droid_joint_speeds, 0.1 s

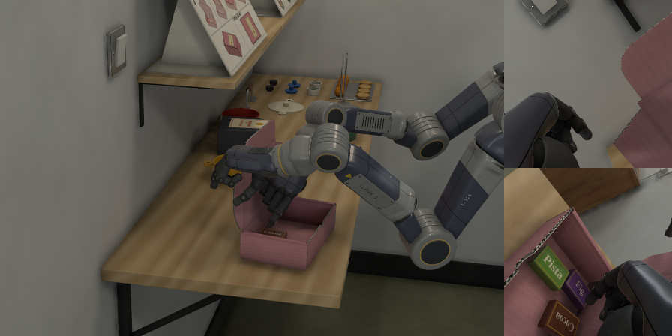R joints -20 56 -36 56 40 -63 -49, 552 201 59, 38 0 -93, -1 100 0, 29, tips 15 16 124, 15 78 125, 7 44 74, -10 40 66, -21 39 59. L joints 17 34 17 98 25 -73 -30, 597 374 175, 50 0 -87, -87 0 -50, 23, tips 15 -20 124, 15 -73 126, 7 -43 74, -10 -40 66, -21 -39 59. Torso joints 511. Base. Camera 37 1744 799, 33 -87 -36, -93 -36 2

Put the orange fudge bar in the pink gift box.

[0.42, -0.15, 0.04, 0.87, 0.09, -0.66, 0.03, 0.69, 0.000, 0.000, 0.000, 0.000, 0.000, 0.000, 0.000, 0.000, 0.000, 0.000, 0.000, 0.000, 0.000, 0.000, 0.000, 0.00, 0.00, 0.00, 0.01, -0.01, 0.00, 0.01, 0.76, 0.000, 0.000, 0.000, 0.000, 0.000, 0.000, 0.000, 0.000, 0.000, 0.000, 0.000, 0.000, 0.000, 0.000, 0.000, 0.000, 0.000, 0.000, 0.00]
